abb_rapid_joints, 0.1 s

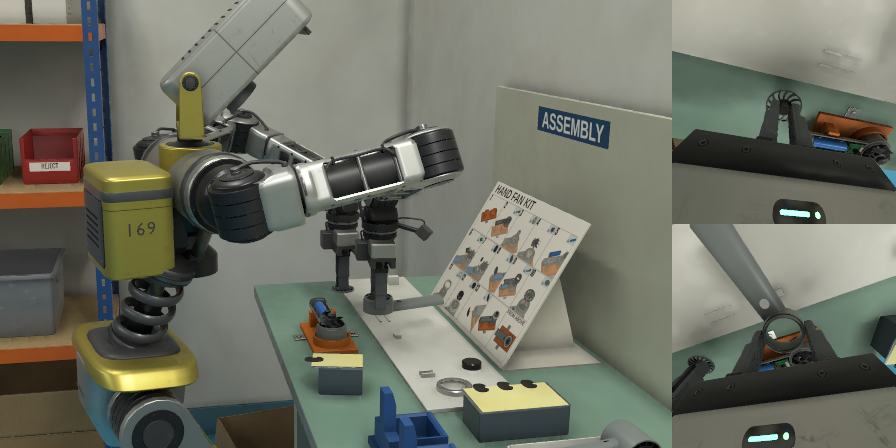R joints 103 13 -113 99 -79 68 -77, 400 -9 91, 0 1 -100, -37 -93 -1, 55. L joints 98 44 -113 108 -90 71 -132, 420 179 67, 0 -1 -100, -26 -97 1, 14. Torso joints 368. Base. Camera -391 -1391 604, 44 87 -23, 89 -45 1
T_ROB_R: MoveAbsJ [103.4,13.3,-113.4,98.8,-79.3,67.9,-77.3], vmax, fine, tool0;
T_ROB_R: g_MoveTo 55.1;
T_ROB_L: MoveAbsJ [98.3,43.7,-113.4,107.9,-89.5,71.1,-132.0], vmax, fine, tool0;
T_ROB_L: g_MoveTo 14.3;
Set_torso [368.1];
Set_base [0.0,0.0,0.0];

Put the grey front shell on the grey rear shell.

T_ROB_R: MoveAbsJ [103.6,13.9,-111.9,101.7,-79.9,69.0,-90.2], vmax, fine, tool0;
T_ROB_R: g_MoveTo 50.8;
T_ROB_L: MoveAbsJ [98.3,43.7,-113.3,107.9,-89.5,71.1,-132.0], vmax, fine, tool0;
T_ROB_L: g_MoveTo 9.0;
